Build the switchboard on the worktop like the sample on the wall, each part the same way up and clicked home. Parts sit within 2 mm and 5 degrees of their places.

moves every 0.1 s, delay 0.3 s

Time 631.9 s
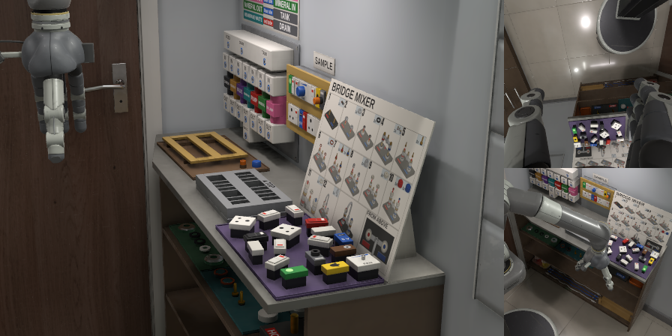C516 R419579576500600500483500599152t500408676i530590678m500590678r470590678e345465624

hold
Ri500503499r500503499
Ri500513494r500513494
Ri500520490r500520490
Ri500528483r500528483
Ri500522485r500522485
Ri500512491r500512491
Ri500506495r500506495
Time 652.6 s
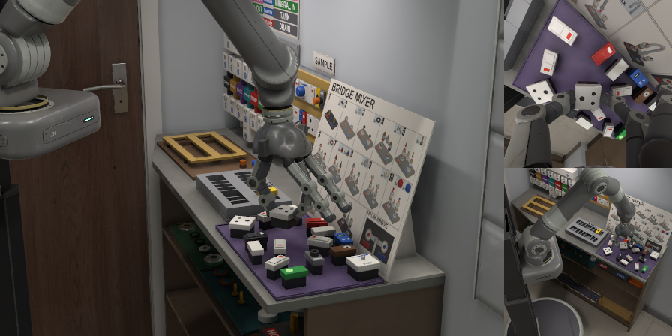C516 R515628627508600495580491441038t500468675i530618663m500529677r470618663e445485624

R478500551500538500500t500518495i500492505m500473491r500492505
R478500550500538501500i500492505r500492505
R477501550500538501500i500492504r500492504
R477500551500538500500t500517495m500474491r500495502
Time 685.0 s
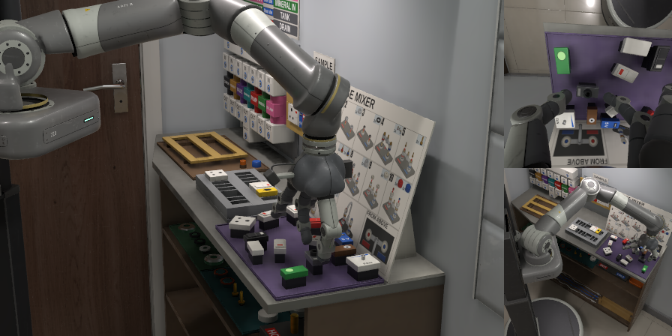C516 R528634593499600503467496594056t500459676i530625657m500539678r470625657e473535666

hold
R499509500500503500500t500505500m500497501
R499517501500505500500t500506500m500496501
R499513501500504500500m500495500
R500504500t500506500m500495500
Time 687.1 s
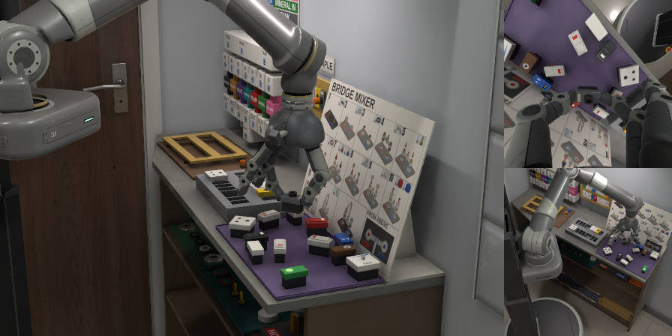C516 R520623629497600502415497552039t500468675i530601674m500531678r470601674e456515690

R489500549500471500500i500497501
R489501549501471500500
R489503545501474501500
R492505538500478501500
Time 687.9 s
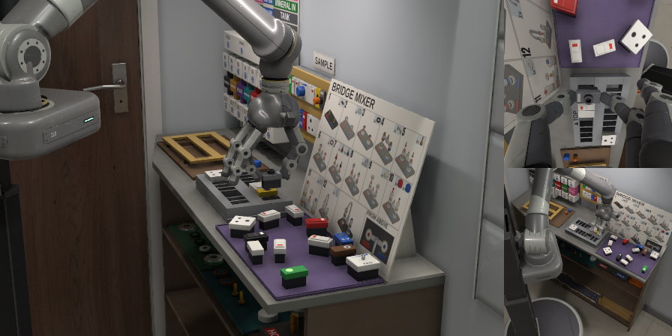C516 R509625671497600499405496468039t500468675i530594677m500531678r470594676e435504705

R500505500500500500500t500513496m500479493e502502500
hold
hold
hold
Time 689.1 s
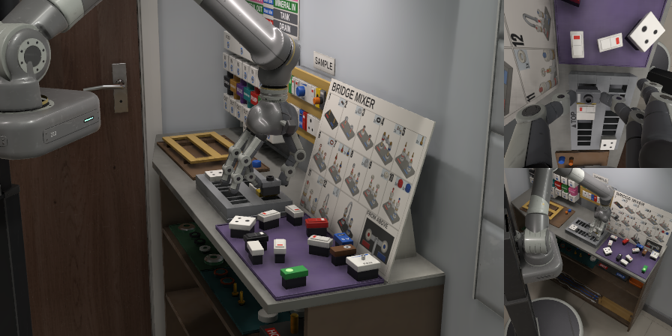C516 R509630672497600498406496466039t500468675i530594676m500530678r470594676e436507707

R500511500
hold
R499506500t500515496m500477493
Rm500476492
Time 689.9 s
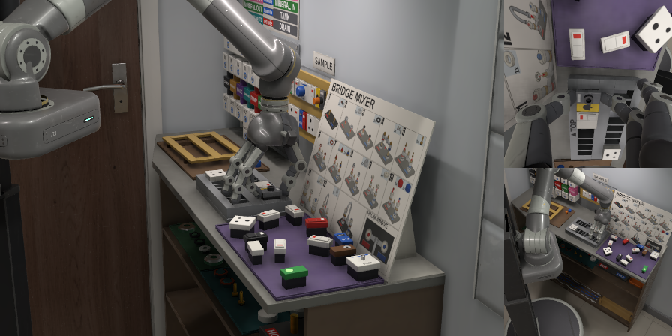C516 R510635672497600498406496466039t500468675i530594676m500530677r470594676e438510707

Rt500498500m500502500
R500497500t500497500m500502500
R500484500499500502500
R498472499498500505500t500498500i500504498m500501500r500504498
R486477495498500507500t500498500i500513494r500512494
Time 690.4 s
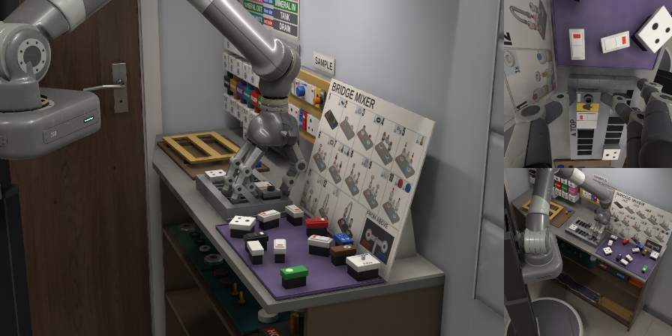C516 R510635672497600498406496466042t500467675i530594676m500532678r470594676e438510707

R475489492498500509500i500517491m500501500r500516491
R478499493498500507500i500516490r500520488
R489505496499500504500i500514490m500501500
R496512498i500513490r500510493
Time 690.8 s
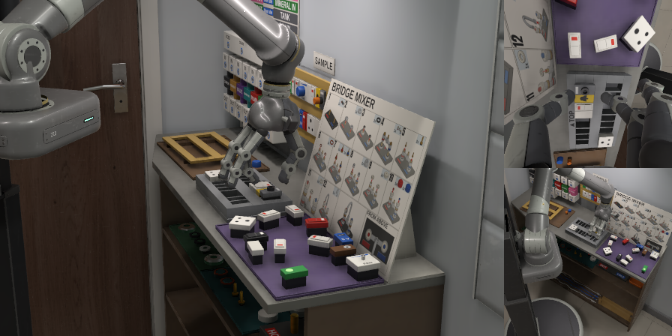C516 R508627672492600496406491467046t500464676i530596676m500534678r470596675e436506707

R499517499i500510492r500508494
R499520500t500497501i500506495
R498524499t500494503r500504497
R496523499t500491504
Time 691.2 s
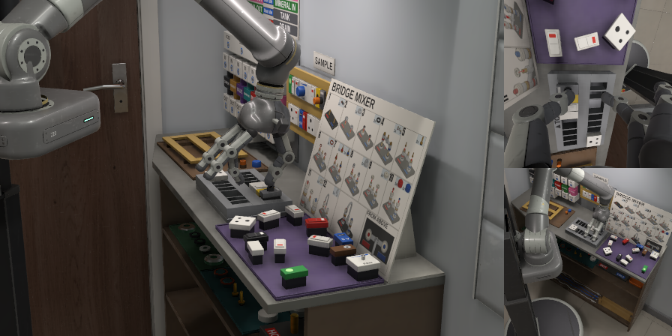C516 R501628669484599494407483467046t500466675i530618662m500535678r470618662e436506707

Rt500489505
R494518498t500487506
Rt500486506
R494516498t500481506m500504500
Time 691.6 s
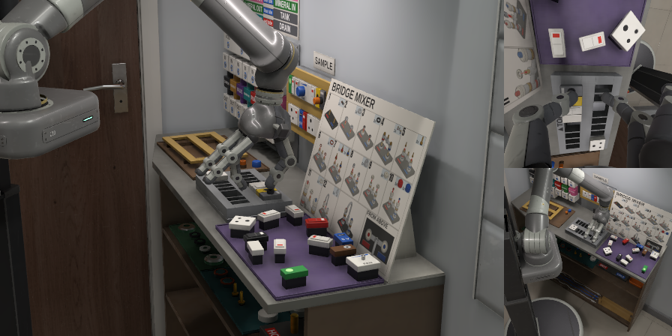C516 R502631670488599496407487467041t500470672i530624658m500535678r470624658e436507707

R493508498t500478506r500501499
R492498498t500477506i500501499
R495493499t500479504
R500490497t500483502
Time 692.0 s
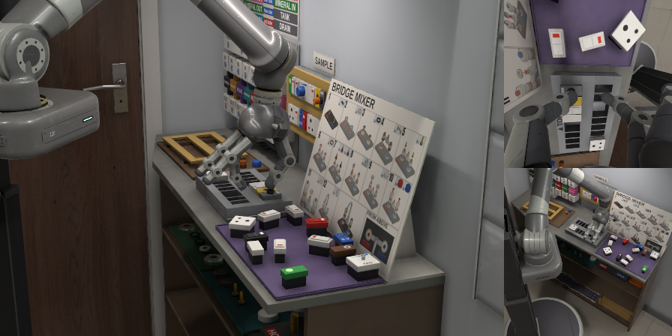C516 R502630670489599496407488467043t500469673i530624658m500535678r470624658e436507707

R504491485t500495500
R505496470500499500500t500509498
R507499458t500512497
R508500452501500498500t500511498
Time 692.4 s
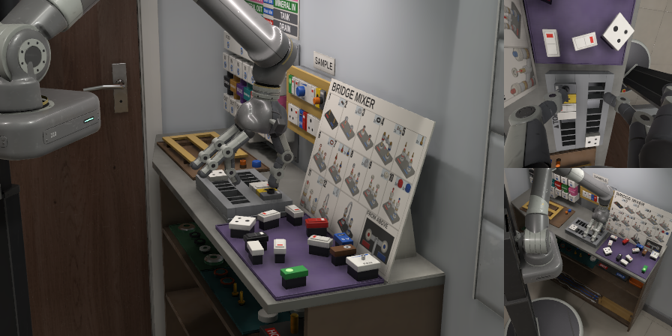C516 R500628669485599495407484467065t500450679i530624657m500538678r470625657e435505706

R509500450501500498500
R509500449500499498500
R509500449500499498500
R509500450501500497500
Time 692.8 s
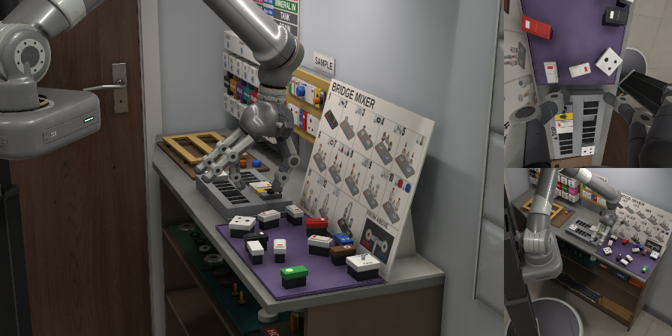C516 R503626655485599495407484466060t500455677i530625657m500538678r470625657e442504698

R509500449501500497500
R509500449500499498500
R509500450500499498500
R509500450500500497500
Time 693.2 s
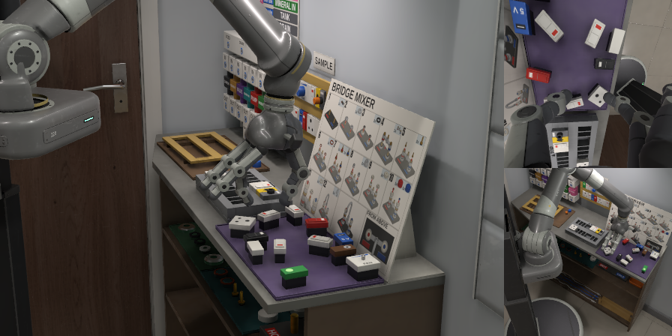C516 R507626633488599496407487465056t500459676i530625657m500538678r470625657e451504686

R508500450500500497500e516508468
R508500449501499497500e515509467
R509500450e513509464
R509502451500500498500e512510463
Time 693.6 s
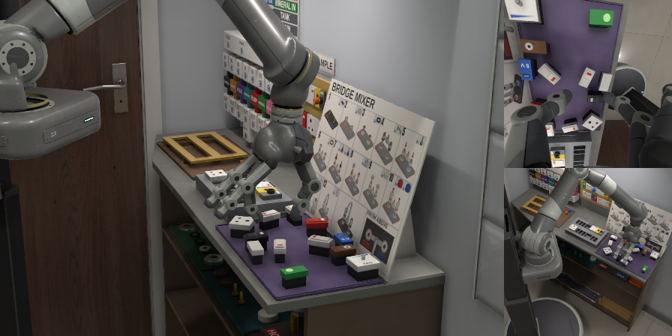C516 R512626608492600497407491464056t500459676i530625657m500538678r470625657e460505671

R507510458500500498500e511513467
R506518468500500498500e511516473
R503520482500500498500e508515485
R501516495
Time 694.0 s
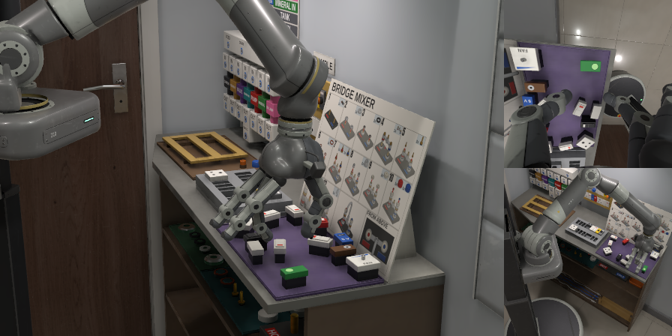C516 R516626586495600498407494463056t500459676i530625657m500538678r470625657e466510655

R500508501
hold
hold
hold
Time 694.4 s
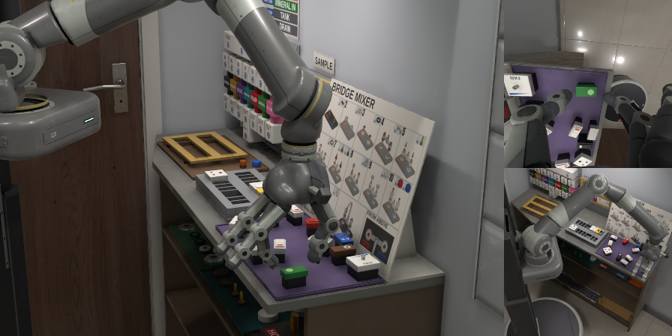C516 R518634577496600499407496463056t500459676i530625657m500538678r470625657e470516647

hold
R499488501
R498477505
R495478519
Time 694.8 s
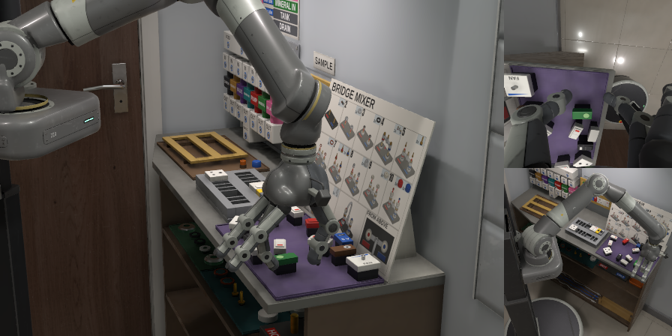C516 R518634577497600499407497463056t500459676i530625657m500538678r470625657e470516648

R493489532
R493506531
R495520521
R497521509
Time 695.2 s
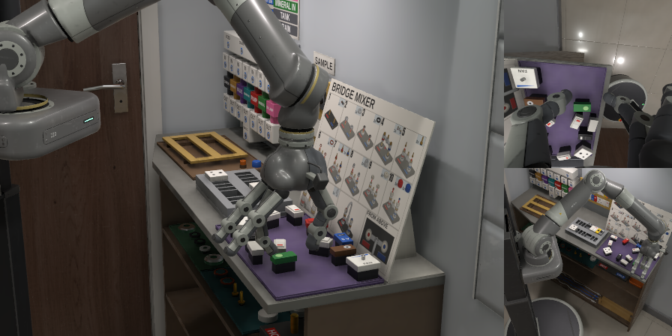C516 R516627580497600499407497463056t500459676i530625657m500538678r470625657e467511651

R499514503
R500506501
hold
R500500500
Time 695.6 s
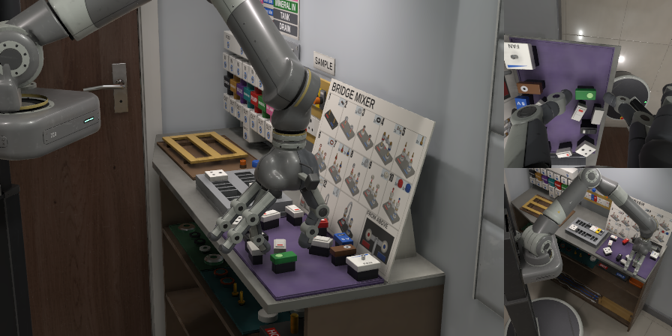C516 R514632590497600498407497463056t500459676i530625657m500538678r470625657e466511658

hold
hold
hold
R499500505
R498500509
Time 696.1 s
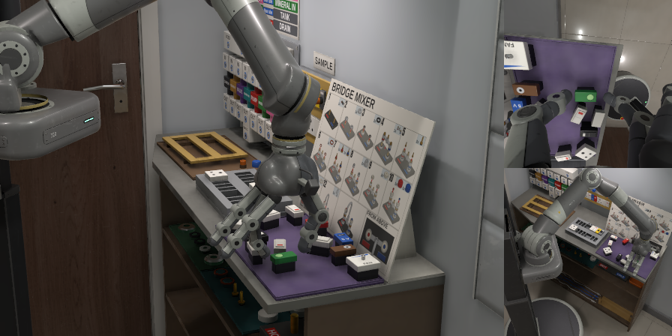C516 R514635590497600499407497463056t500459676i530625657m500538678r470625657e467512658

R498499507
hold
hold
hold
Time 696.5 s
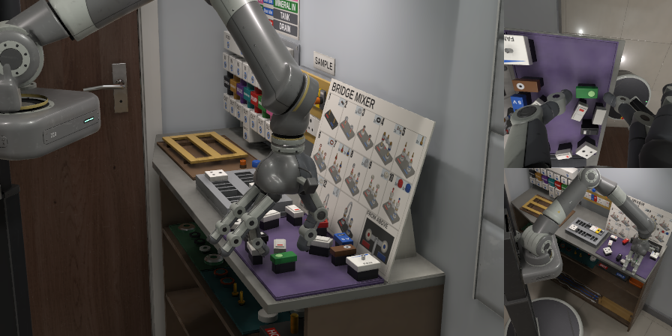C516 R514634593497600499407497463056t500459676i530625657m500538678r470625657e466511659

hold
R500510500500499500500t500505499m500496500
R500517500
R500513500t500505500m500495500
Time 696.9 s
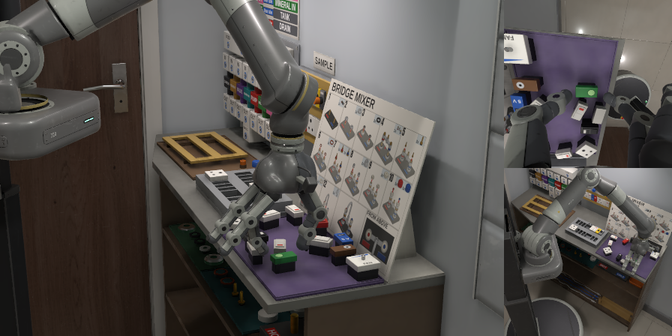C516 R513634593497600499407497463056t500459676i530625657m500538678r470625657e466511659

Rt500505500m500496500
Rt500504500m500496500
R500497500m500496499
R500483500t500514496i500495504m500478493r500495504
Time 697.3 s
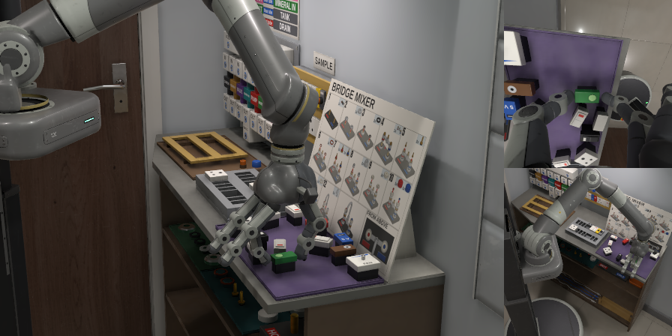C516 R514639593497600499408496462047t500464676i530625657m500534678r470625657e467514659

R499468502500498500500t500527490i500493506m500459483r500493506
R494463511500491500500t500534486i500493506m500452476r500493506
R489468523500482500500t500532487i500492506m500456479r500492506
R485481537500472501500t500529489i500492506m500458481r500492506
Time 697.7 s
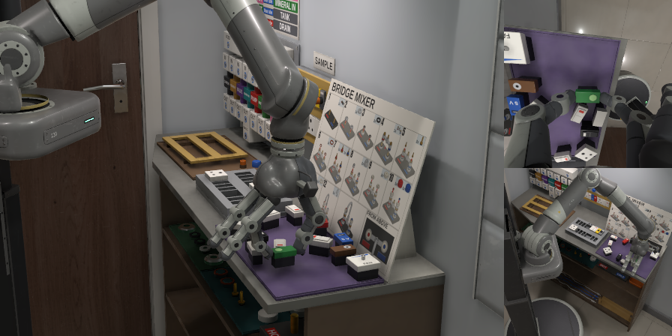C516 R514634593497600499408497462039t500467675i530622659m500530677r470622659e466512659

R483493548500464501500t500527490i500492505m500461483r500492506
R483500553500461501500t500526491i500492505m500462484r500492505
R484500553500461501500t500525491i500492505m500463485r500492505
R486500553500461500500t500525492i500492505m500464486r500492505
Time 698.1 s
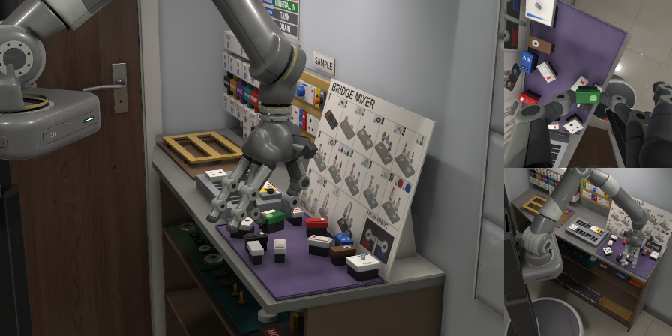C516 R508623605498600497425497434038t500468675i530613666m500529677r470613666e456498664

R487500553501461500500t500524492i500492505m500465486r500492505e476482512
R488500553501462501500i500491504e478485511
R489500554500462501500t500523493i500493503m500466487
R490500554500462501500
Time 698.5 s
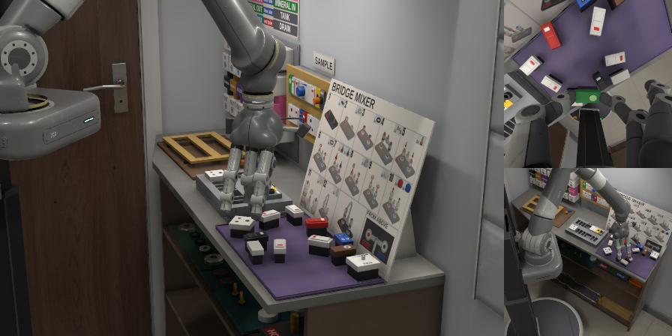C516 R501623629500600496476496403038t500468675i530604672m500530677r470604672e444487670

R491499554501462501500
R492500554501462501500t500522493i500498501m500468488
R494500554501462500500t500521494m500469489
R495500554501463500500t500520494i500499501m500470490
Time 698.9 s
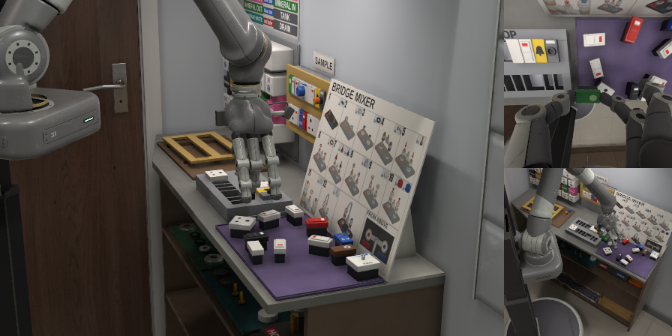C516 R497623649501600496528496404038t500468675i530596675m500530677r470599675e434481675

R495499554501463500500t500519494m500471490
R496500554501463500500m500472490
R497500554501463500500t500517495m500473491
R499500555500463500500m500474491
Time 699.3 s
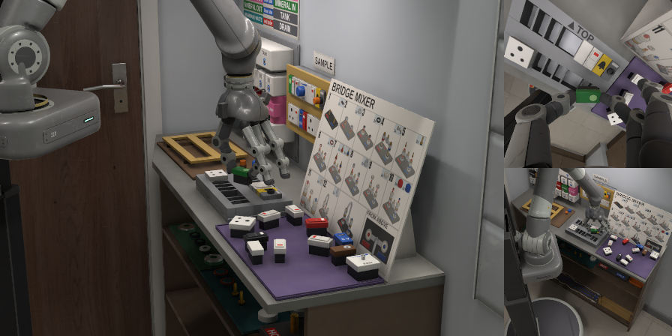C516 R493623676503600498581497441038t500468675i530595676m500530677r470599675e429478677

R500500554500464500500t500516495m500475492
R502501552501466500500
R503504545501470500500
R503508529501481500500
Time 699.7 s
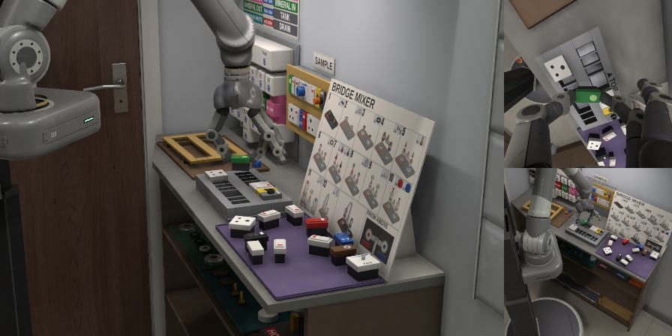C516 R492623701503600499600497495039t500468675i530595676m500530677r470599675e427479681

R501512513501492500500
R501512503501497500500e505507507
R500509500e503505506
R500505500m500476492e501502502
